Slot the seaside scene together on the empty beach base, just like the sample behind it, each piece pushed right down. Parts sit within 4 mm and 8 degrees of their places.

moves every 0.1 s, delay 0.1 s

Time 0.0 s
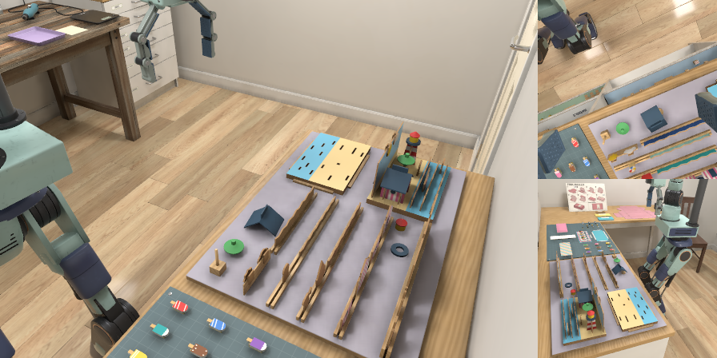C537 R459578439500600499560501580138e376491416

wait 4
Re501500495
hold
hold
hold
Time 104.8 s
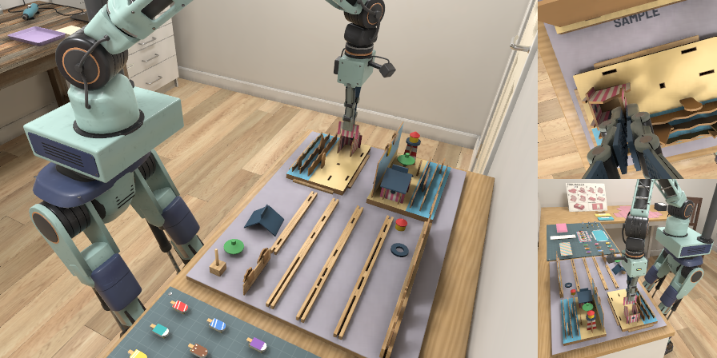C537 R552635489500600500454500411002e485524451

R500505500
R500505500
R500505500
R500505500
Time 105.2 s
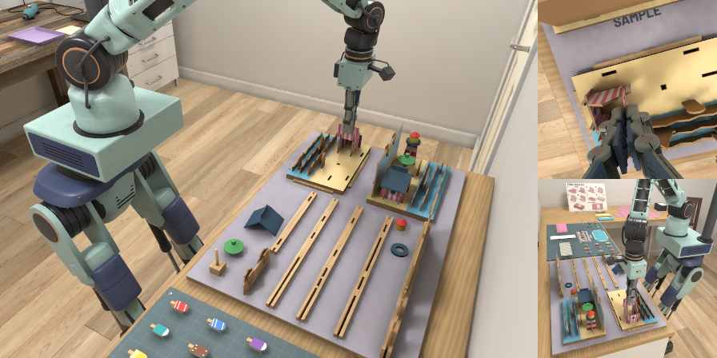C537 R552637489500600500454500411002e485525451

R499506500
R499506500
R500505500
R501505500
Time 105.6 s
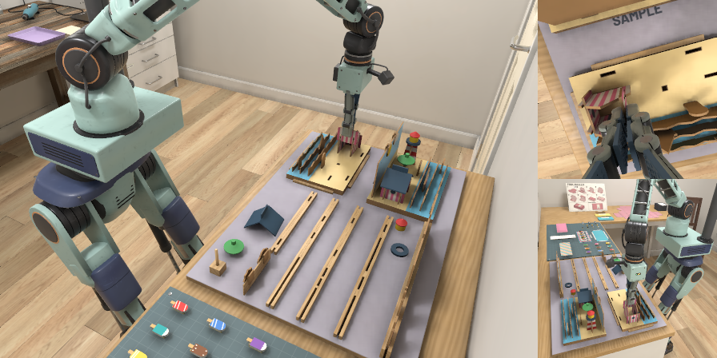C537 R552639489500600500454500411002e486526452

R501505500
R500505500
R500505500
R500505500
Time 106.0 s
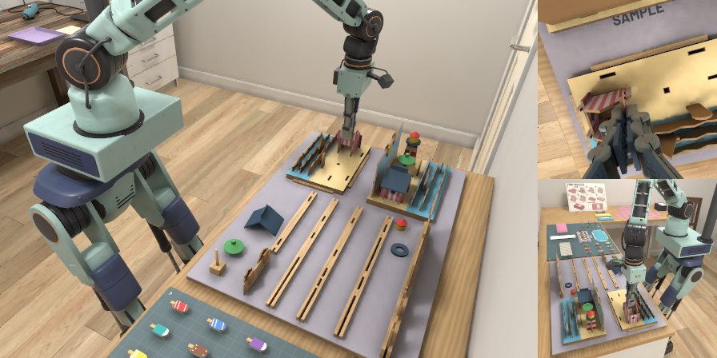C537 R552642489500600500454500411002e487527452

R500505500
R500505500
R500506500
R500506500
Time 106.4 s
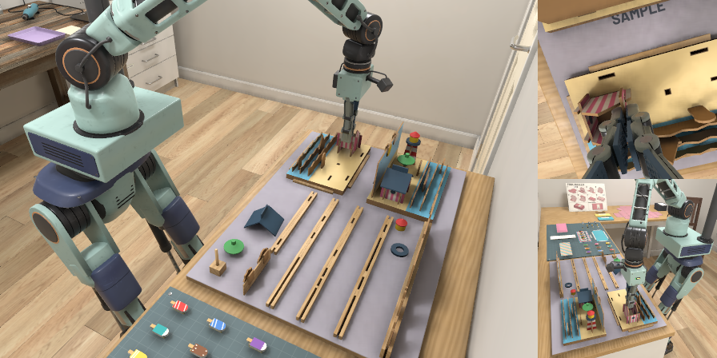C537 R552644489500600500454500411002e488528452

R500505500
R500505500
R500505500
R500505499
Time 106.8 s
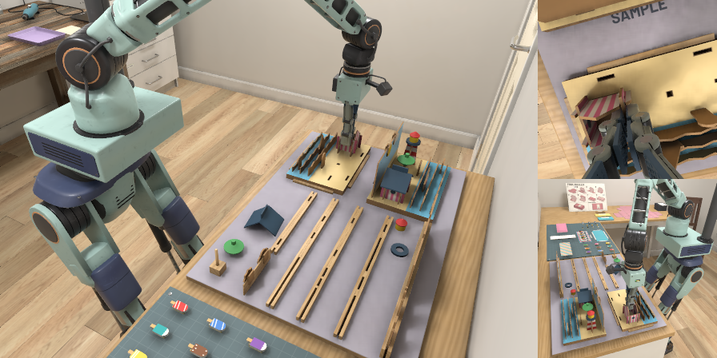C537 R552646489500600500454500411002e488529452

R500505499
R500505500
R500504500
R500502500
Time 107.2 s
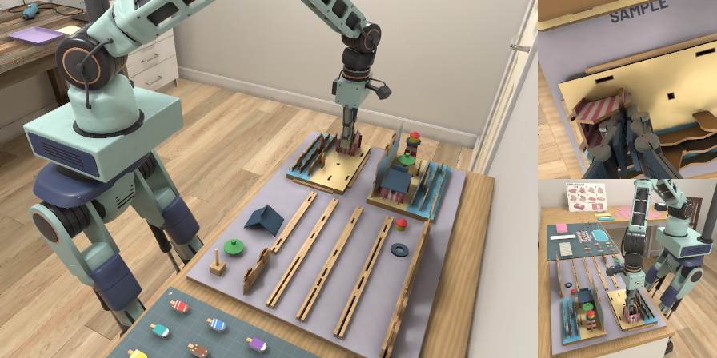C537 R552648489500600500454500411002e489530452

R500501500
hold
hold
R500501500500500501510
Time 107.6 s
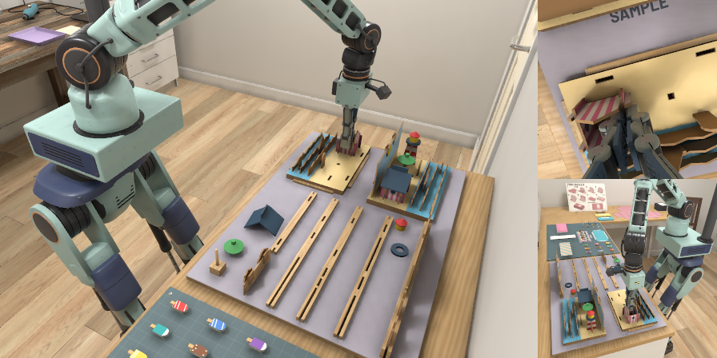C537 R552648489500600500454500411002e489530452

R500501500499500501507
hold
hold
R500496500
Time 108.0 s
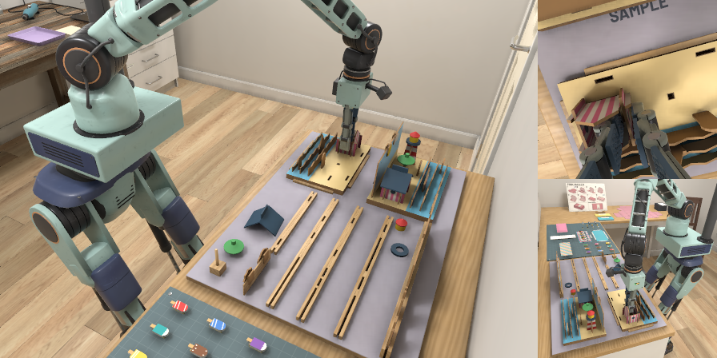C537 R552649489499600499454499411013e489531453

R500486500
R499478500
R498473498501501500500
R495475495500503500500
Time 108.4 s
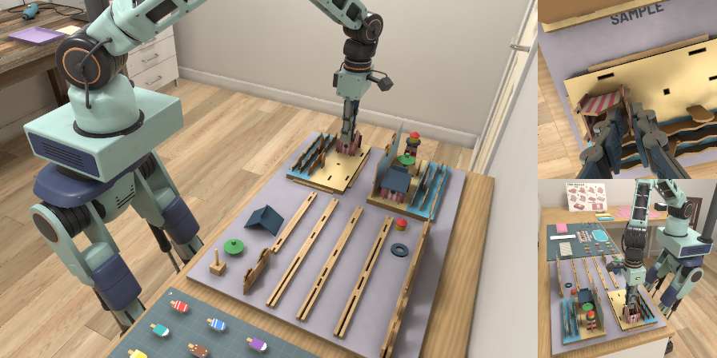C537 R552642489500600499454499411013e488528452

R491480489500507500500
R486486483500511500500
R482492476500515500500
R478496473500517500500
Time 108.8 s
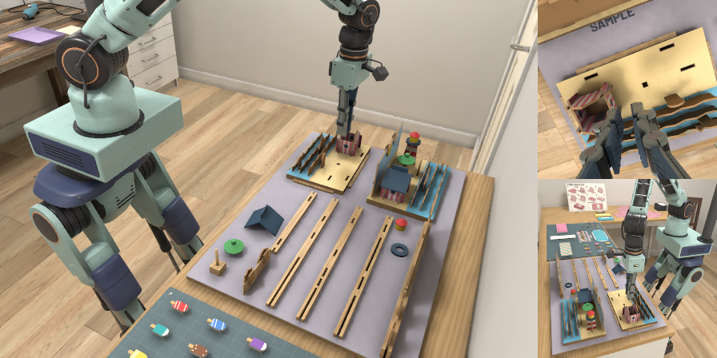C537 R547634483500600499443499418013e482520449

R476499471500518501500
R476501470500518501500
R476503470500518501500
R476504471500518500500
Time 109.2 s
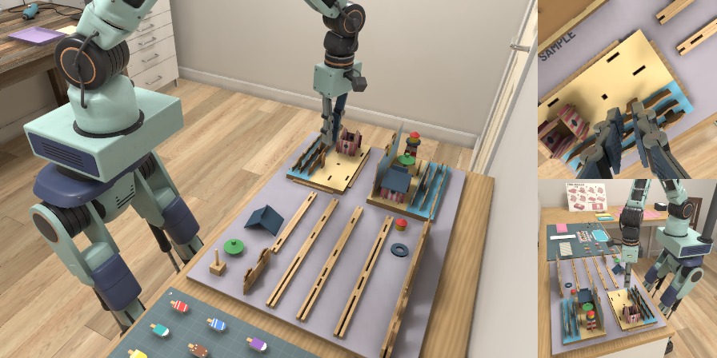C537 R537634471500600499423500436013e473512445

R476505471500519500500
R476505471500519501500
R476504470500518501500
R476504470500518500500
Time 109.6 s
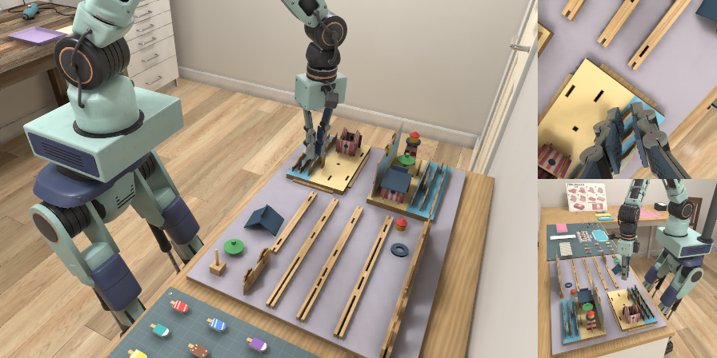C537 R526636458500600500408500460013e466507442

R476505470499518500500
R477505471499519501500
R476505471500519501500
R476505470500518501500
